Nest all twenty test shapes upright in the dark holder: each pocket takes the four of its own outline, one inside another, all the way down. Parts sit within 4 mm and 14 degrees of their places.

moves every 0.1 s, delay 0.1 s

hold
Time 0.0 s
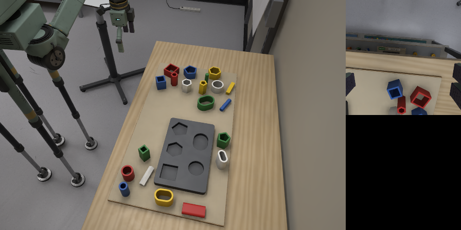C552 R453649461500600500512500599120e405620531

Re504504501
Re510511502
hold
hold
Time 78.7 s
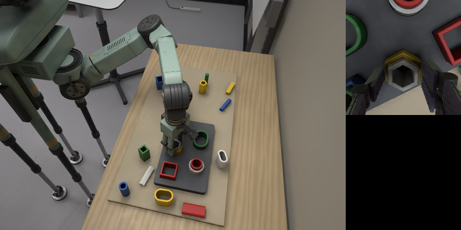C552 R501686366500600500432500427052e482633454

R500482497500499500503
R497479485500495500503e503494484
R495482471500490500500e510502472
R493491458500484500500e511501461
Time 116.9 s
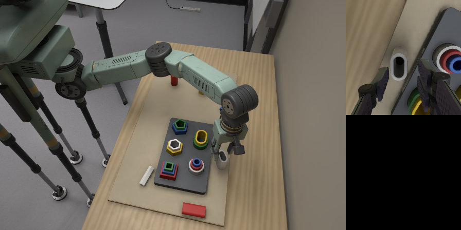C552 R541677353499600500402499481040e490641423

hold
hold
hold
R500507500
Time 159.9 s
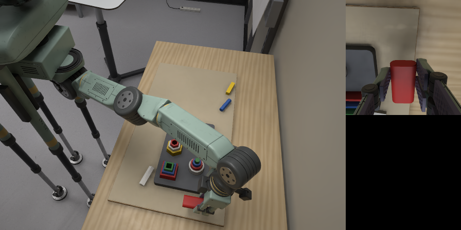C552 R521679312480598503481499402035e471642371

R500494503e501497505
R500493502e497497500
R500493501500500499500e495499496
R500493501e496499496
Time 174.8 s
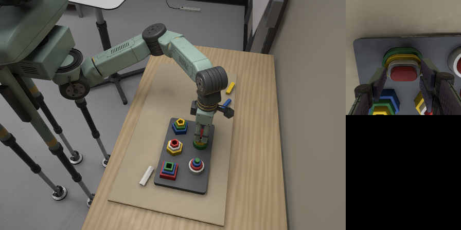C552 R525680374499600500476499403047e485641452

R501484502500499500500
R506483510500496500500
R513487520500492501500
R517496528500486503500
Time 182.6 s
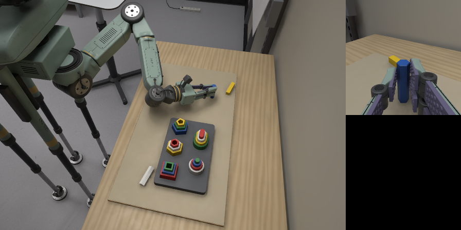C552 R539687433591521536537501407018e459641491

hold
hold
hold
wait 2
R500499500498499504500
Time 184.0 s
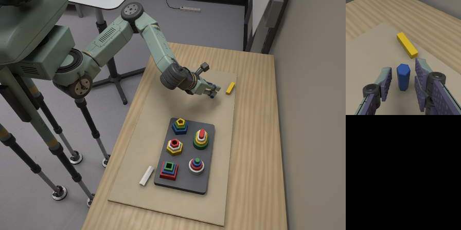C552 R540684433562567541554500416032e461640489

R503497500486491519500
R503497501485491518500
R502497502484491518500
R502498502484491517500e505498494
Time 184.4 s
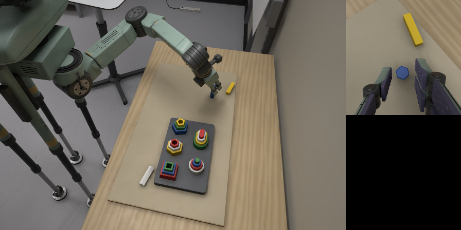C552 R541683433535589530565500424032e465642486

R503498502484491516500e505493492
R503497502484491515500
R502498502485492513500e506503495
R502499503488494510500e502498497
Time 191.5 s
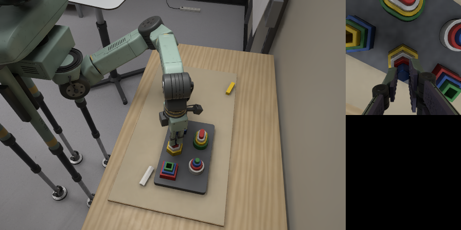C552 R501678366499600499529499404015e483634453

R500506500
R500505500
hold
hold
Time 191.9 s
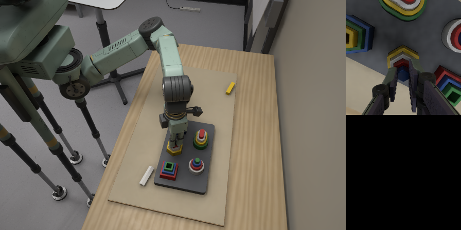C552 R501680366499600499529500404015e483635454

R500501500500500500513
hold
hold
hold
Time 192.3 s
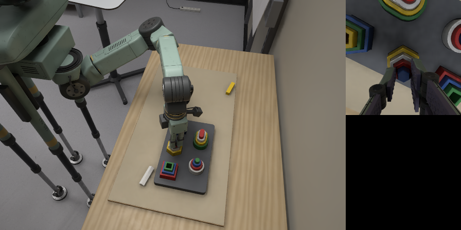C552 R501680366499600499529500404025e483635454

hold
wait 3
R500491500500500500503
R501483502500500500503
R507482510500499500500
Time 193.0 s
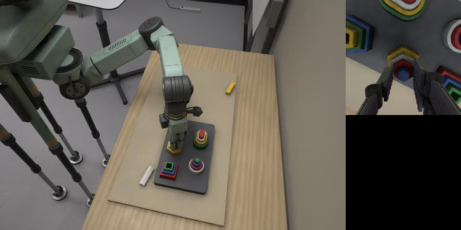C552 R501679366499600499529500404029e483634454

R515486520500497501500
R523493530500494502500
R527500536499492502500
R530505540499490502500e493512524
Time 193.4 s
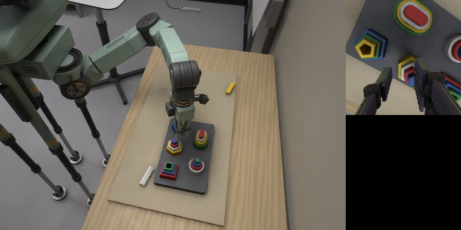C552 R509673376497600499535500406031e479634461

R531506541499489502500
R529507539499488503500
R529507539499488503500
R529507539499489502500
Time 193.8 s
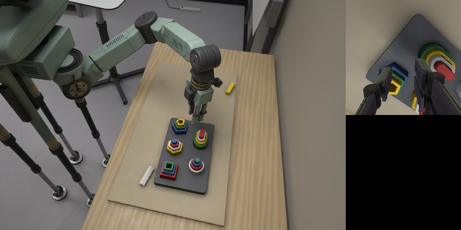C552 R521675392494600496549499413031e477638468

R530507540499488502500
R530506539499488502500
R530506539498488502500
R529507539498488501500
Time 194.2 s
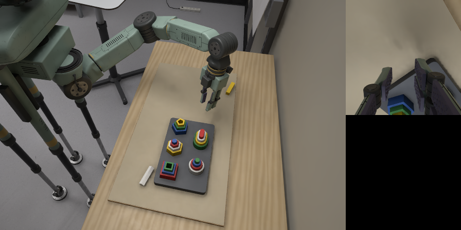C552 R534678409491599492564500423031e475641473

R530507540499488501500
R530506540499488502500
R529507538498489502500
R530507538498489501500
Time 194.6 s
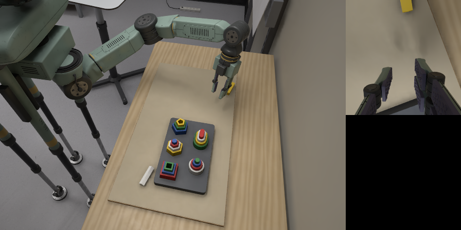C552 R549681429489598487578501438031e477644472

R531507539498489500500
R529508537499491500500
R526509533500494500500
R518510522500497500500
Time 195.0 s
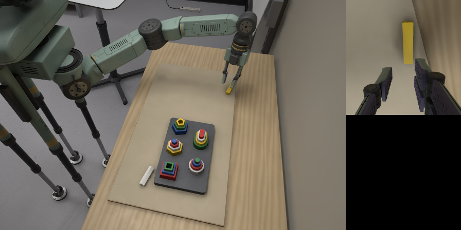C552 R561684444489598482586500449031e481646467

R511510513
R506506506
R502502501
hold
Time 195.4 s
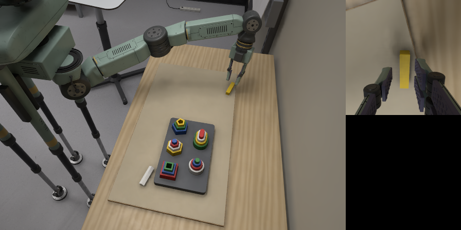C552 R566688451489598481587500452031e485648459

hold
R501505499
R501510499500500499500
R501513500
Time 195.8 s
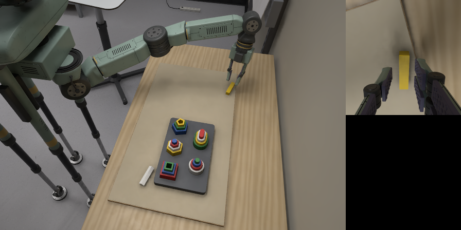C552 R566689450490598482587500451031e485648460

R501513501
R501511500
R500508499
R500505500
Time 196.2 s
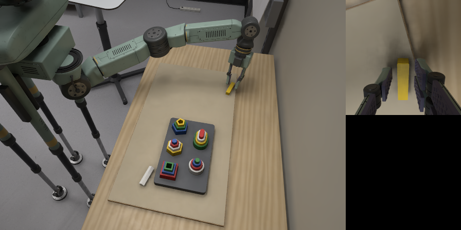C552 R567694450490598482587500451031e484651463

hold
R500500500
hold
R500499500500500500478
hold
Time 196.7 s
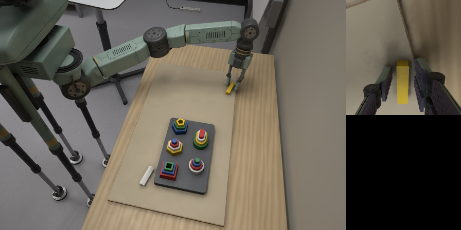C552 R567696450490598482587500451031e484652463

R500500500
hold
hold
hold
hold
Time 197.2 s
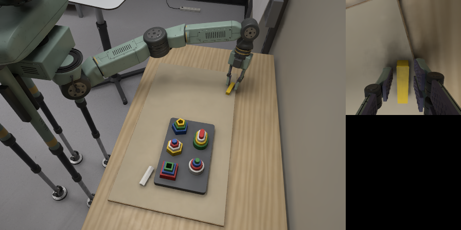C552 R567695450490598482587500451027e484652463

hold
hold
hold
hold
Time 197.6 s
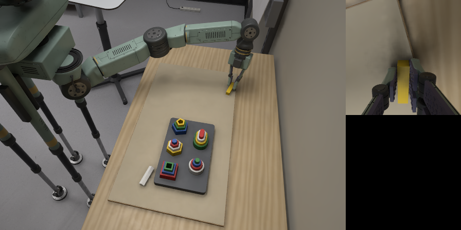C552 R567695450490598482587500451015e484652463

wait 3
R500492500
R499483500502501499500
R497480499506502497500
R495481498511504494500
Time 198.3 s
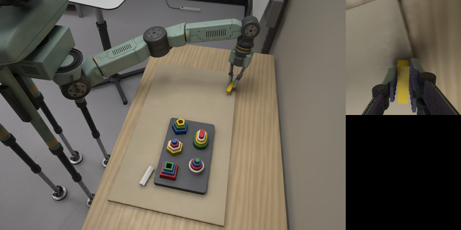C552 R567692450491598483587500451015e484650463

R493485498516506491500
R491487497519507488500
R489491496518508487500e479484524
R488493495518508487500
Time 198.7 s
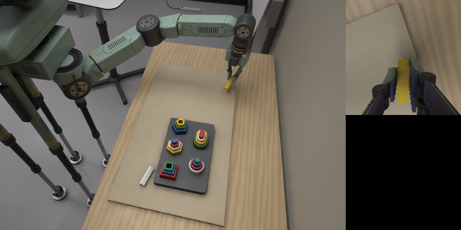C552 R563685449507599509582500443015e474640474

R487495495518508487500
R486496494518508486500e482490516
R486498494517508485500e485498516
R487499494517508485500e488502514
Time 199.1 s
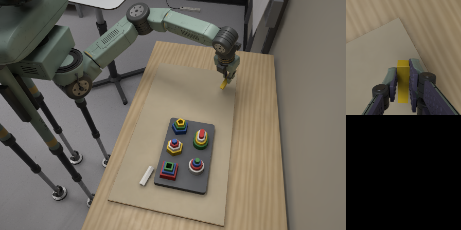C552 R558683447528591531575499434015e467636480

R487498494517508485500e491504511
R487498494517507484500e490500510
R487499494516507483500e491499508
R486500494516508482500e494507509
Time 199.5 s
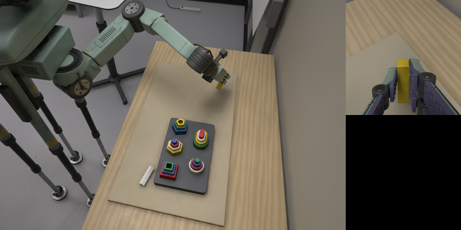C552 R552682445553571547567500426015e462636486

R486501494515508482500e496508507
R487501494514507482500
R487501494513507483500
R488503493510506485500
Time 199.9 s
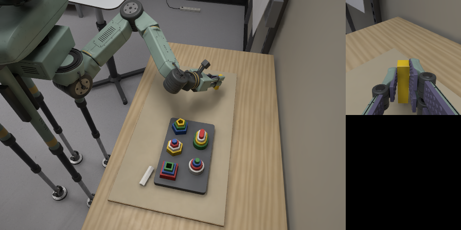C552 R546682442575541552557500418015e460638489

R489507494507504489500
R492510496504502494500e506497492
R496507498e504493492
hold
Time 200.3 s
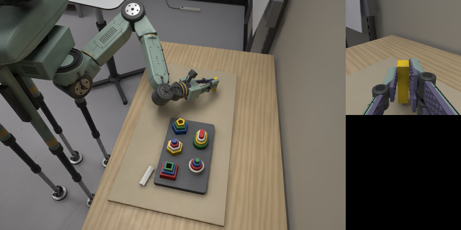C552 R541685440584521550551500414015e461637488

R499501500500500500500
hold
hold
hold
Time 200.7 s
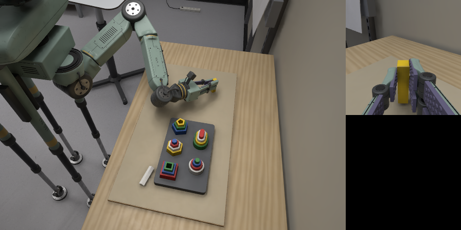C552 R541685439584521550551500414015e462636487

R500502501
R500504501
R501505500500500501500
R501504500
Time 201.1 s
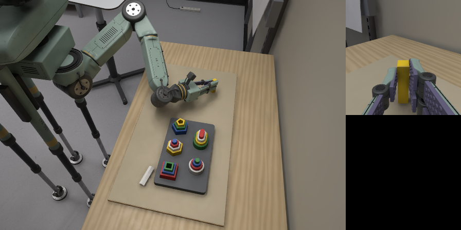C552 R541686440584521550551500414015e462637487

R500502500
hold
hold
R500501500500500500515
hold
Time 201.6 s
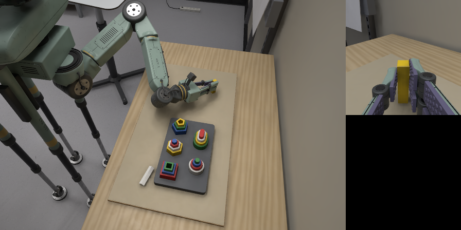C552 R541687440584521550551500414015e462637487

R500500500
hold
hold
hold
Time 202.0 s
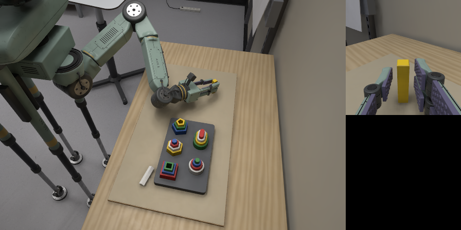C552 R541687440584521550551500414030e462637487

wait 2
R500499500498500503500
R500498500495500508500
R501497501492500513500
R501496501490500516500
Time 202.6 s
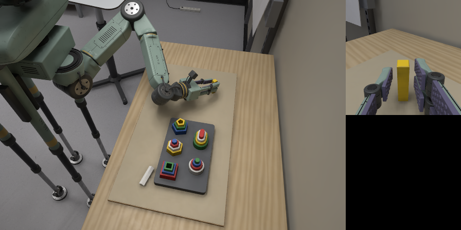C552 R541687440582530549551500414030e460637488

R501495501488500518500e489511513
R501495500487500520500e493518513
R502496501487500521500
R502496501488500520500
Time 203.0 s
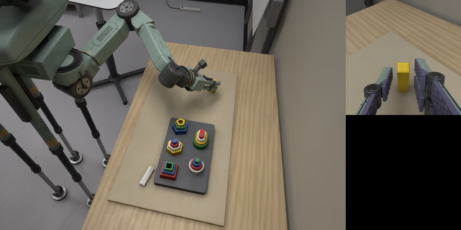C552 R541685440568560541552500414030e456640493

R502496501487500520500
R502497501487500519500
R503497502487500520500
R502497502488500520500e510499492
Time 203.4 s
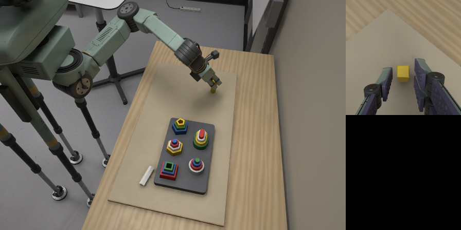C552 R542683441546585527552500414030e457642493

R502497501488500520500
R503497501488500519500
R503499502488500519500
R502499502489500517500
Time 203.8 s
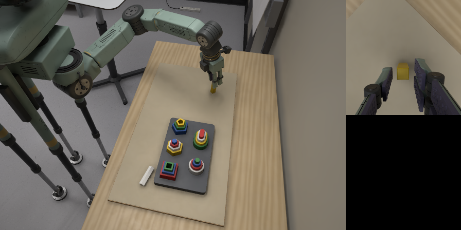C552 R543682441518598510552500414030e462643489

R502499501492500513500e512500488
R501499501495500508500
R500500501498500504500
hold
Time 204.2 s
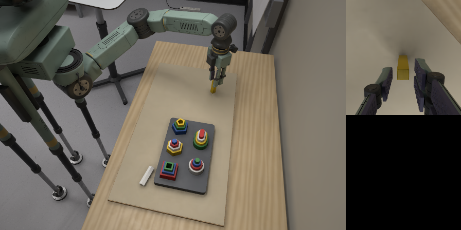C552 R544681442500600499552499414030e468644484

hold
R500500499
R500500500500500500478
hold
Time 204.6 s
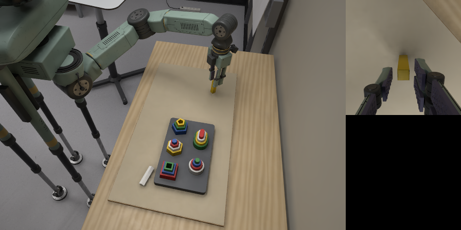C552 R544682442500600499552500414030e468644484

R500500500
hold
hold
hold
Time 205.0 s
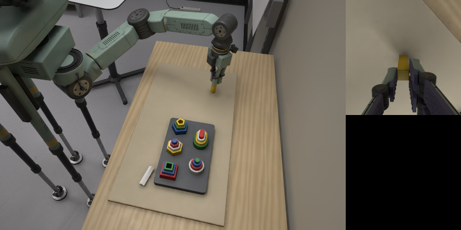C552 R544682442500600499552500414016e468644484

hold
hold
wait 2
R501491500
R501480500
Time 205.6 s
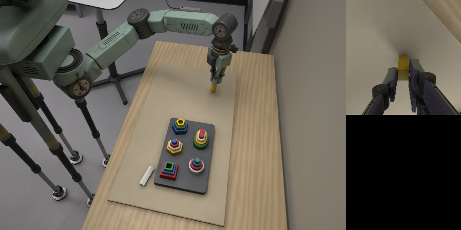C552 R544682442500600499552500414015e468644484

R500467500
R499458499
R495459491501501500500
R491466481501503500500
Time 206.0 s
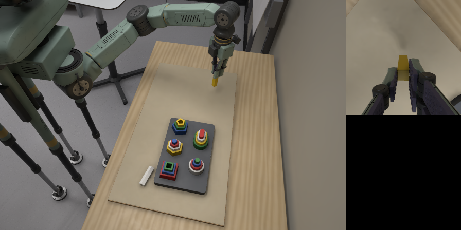C552 R544668442500600499552499414015e468637480

R486478469500505500500
R481488458500508500500
R478495453500511500500
R477498452500512501500
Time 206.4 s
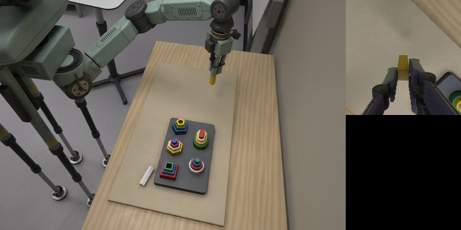C552 R538658429500600500545500411015e469631476

R478501453499512501500
R479501454499511500500
R478500453499511500500
R478500453500511501500
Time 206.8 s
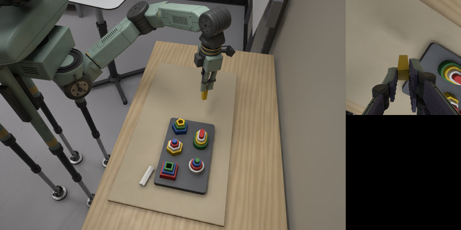C552 R528658408500600500528500404015e471629471

R478500454500512501500
R478500453500512500500
R478500453499512500500
R478500452499512500500
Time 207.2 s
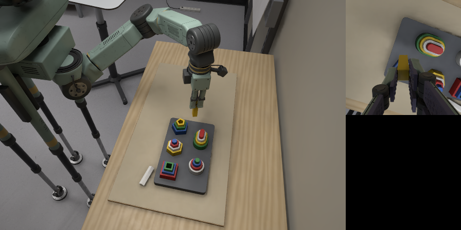C552 R518658388500600501510501401015e476627461

R479501453500511500500
R478500453500511500500
R478500454499511500500
R479500455499511500500
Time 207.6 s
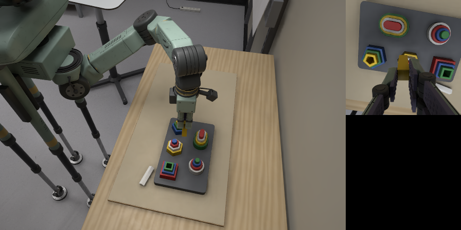C552 R508658367500600501493501400015e480626447

R479503456500509501500e508502464
R481507460500506500500
R488511473499503500500
R493511486499501500500
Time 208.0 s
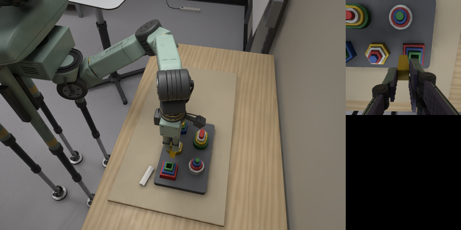C552 R498659348500600501479501402015e483626432

R497508494
hold
hold
hold
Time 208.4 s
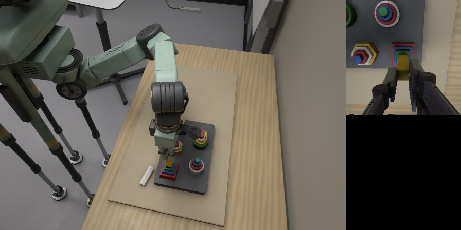C552 R496663344500600500479500402015e484627429

R500501501
R500503501
R500505501
R500506500
R500506500
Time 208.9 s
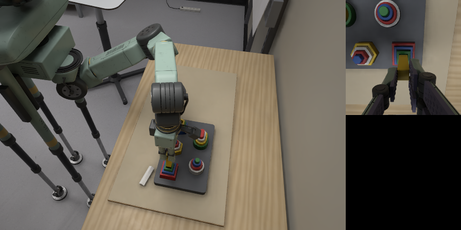C552 R496664344500600500479500402015e484627430

R500506500
R500506500
R500506500
R500505500
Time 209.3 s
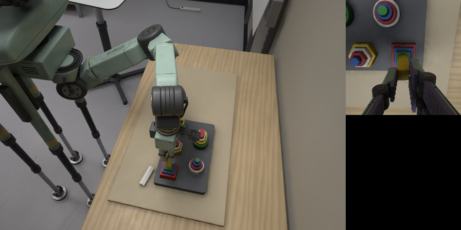C552 R496666344500600500479500402015e484628430

R500505500
R500506500
R500506500
R500505500
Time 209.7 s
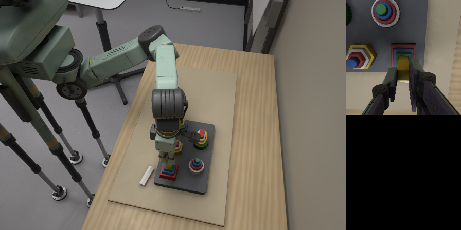C552 R496669344500600500479500402015e485629431

R500505500
R500506500
R500506500
R500505500
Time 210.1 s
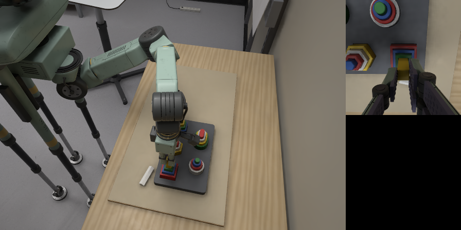C552 R496671344500600500479500402015e485630431

R500505500
R500506500
R500506500
R500506500
